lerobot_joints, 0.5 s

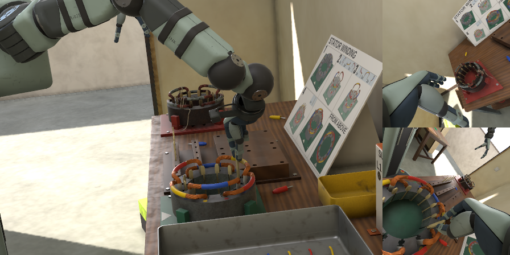R joints 119 46 -18 70 -47 -58 -95, 434 -437 126, -1 1 -100, 10 100 1, 1, tips 12 29 105, 13 48 106, 5 37 61, -8 34 54. L joints 169 -12 -20 139 -23 4 -7, 424 234 298, 1 0 -100, -100 0 -1, 81, tips 13 10 103, 18 -89 104, 3 -89 105, -11 -90 102. Torso joints 781. Base. Camera -48 -1507 574, 32 89 -31, 92 -37 -10
{"right_j1.pos": 119.2, "right_j2.pos": 46.1, "right_j3.pos": -17.8, "right_j4.pos": 69.6, "right_j5.pos": -47.5, "right_j6.pos": -58.3, "right_j7.pos": -94.6, "right_grip.pos": 1, "right_thumb_x.pos": 12.1, "right_thumb_y.pos": 28.9, "right_thumb_z.pos": 104.5, "right_index_x.pos": 13.3, "right_index_y.pos": 48.0, "right_index_z.pos": 105.7, "right_middle_x.pos": 5.0, "right_middle_y.pos": 37.0, "right_middle_z.pos": 61.0, "right_ring_x.pos": -8.3, "right_ring_y.pos": 33.7, "right_ring_z.pos": 54.3, "left_j1.pos": 168.7, "left_j2.pos": -12.4, "left_j3.pos": -20.5, "left_j4.pos": 138.6, "left_j5.pos": -23.4, "left_j6.pos": 3.9, "left_j7.pos": -6.6, "left_grip.pos": 100, "left_thumb_x.pos": 12.6, "left_thumb_y.pos": 10.3, "left_thumb_z.pos": 103.3, "left_index_x.pos": 17.7, "left_index_y.pos": -89.0, "left_index_z.pos": 104.3, "left_middle_x.pos": 3.3, "left_middle_y.pos": -89.5, "left_middle_z.pos": 105.3, "left_ring_x.pos": -10.5, "left_ring_y.pos": -90.1, "left_ring_z.pos": 102.1, "t1.pos": 781.5, "forward.pos": 0.0, "left.pos": 0.0, "turn_left.pos": 0.0}

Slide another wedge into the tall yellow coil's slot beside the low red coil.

{"right_j1.pos": 110.7, "right_j2.pos": 47.5, "right_j3.pos": -12.3, "right_j4.pos": 65.2, "right_j5.pos": -46.9, "right_j6.pos": -57.2, "right_j7.pos": -95.8, "right_grip.pos": 0, "right_thumb_x.pos": 12.4, "right_thumb_y.pos": 31.0, "right_thumb_z.pos": 104.0, "right_index_x.pos": 13.4, "right_index_y.pos": 46.0, "right_index_z.pos": 105.0, "right_middle_x.pos": 4.7, "right_middle_y.pos": 36.5, "right_middle_z.pos": 61.3, "right_ring_x.pos": -8.3, "right_ring_y.pos": 33.8, "right_ring_z.pos": 54.2, "left_j1.pos": 168.7, "left_j2.pos": -12.4, "left_j3.pos": -20.5, "left_j4.pos": 138.6, "left_j5.pos": -23.4, "left_j6.pos": 3.9, "left_j7.pos": -6.7, "left_grip.pos": 100, "left_thumb_x.pos": 12.6, "left_thumb_y.pos": 10.3, "left_thumb_z.pos": 103.3, "left_index_x.pos": 17.7, "left_index_y.pos": -89.0, "left_index_z.pos": 104.3, "left_middle_x.pos": 3.3, "left_middle_y.pos": -89.5, "left_middle_z.pos": 105.3, "left_ring_x.pos": -10.5, "left_ring_y.pos": -90.1, "left_ring_z.pos": 102.1, "t1.pos": 781.5, "forward.pos": 0.0, "left.pos": 0.0, "turn_left.pos": 0.0}
